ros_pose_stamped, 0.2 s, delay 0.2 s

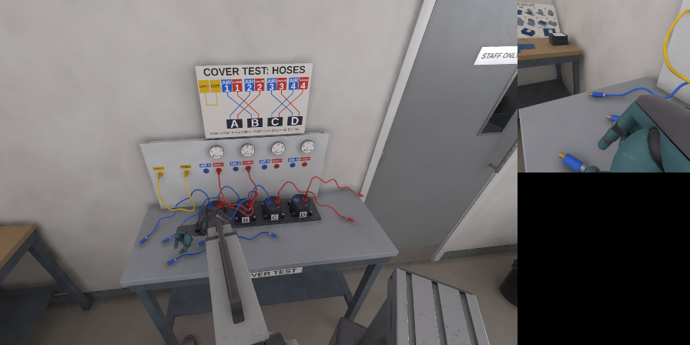R 535 -295 910, 19 52 -83, 96 -29 3, 8, tips 15 29 122, 15 67 123, 7 36 87, -9 32 78, -19 32 70. Base. Head -64 35. Camera -9 90 1696, 35 -74 -58, -90 -43 0
pose: {position: {x: 0.5352, y: -0.2947, z: 0.9100}, orientation: {x: -0.767, y: -0.572, z: -0.242, w: 0.159}}
gripper: {position: 0.0076}
thumb: {thumb_x: 0.0150, thumb_y: 0.0287, thumb_z: 0.1221}
index: {index_x: 0.0152, index_y: 0.0666, index_z: 0.1228}
middle: {middle_x: 0.0066, middle_y: 0.0361, middle_z: 0.0867}
ring: {ring_x: -0.0090, ring_y: 0.0316, ring_z: 0.0781}
little: {little_x: -0.0186, little_y: 0.0319, little_z: 0.0703}
base: {forward: 0.0000, left: 0.0000, turn_left: 0.000}
head: {pan: -1.123, tilt: 0.615}

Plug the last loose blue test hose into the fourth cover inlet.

pose: {position: {x: 0.5449, y: -0.2758, z: 0.8849}, orientation: {x: -0.789, y: -0.531, z: -0.266, w: 0.157}}
gripper: {position: 0.0084}
thumb: {thumb_x: 0.0153, thumb_y: 0.0288, thumb_z: 0.1220}
index: {index_x: 0.0151, index_y: 0.0664, index_z: 0.1229}
middle: {middle_x: 0.0066, middle_y: 0.0362, middle_z: 0.0868}
ring: {ring_x: -0.0083, ring_y: 0.0316, ring_z: 0.0772}
little: {little_x: -0.0174, little_y: 0.0318, little_z: 0.0699}
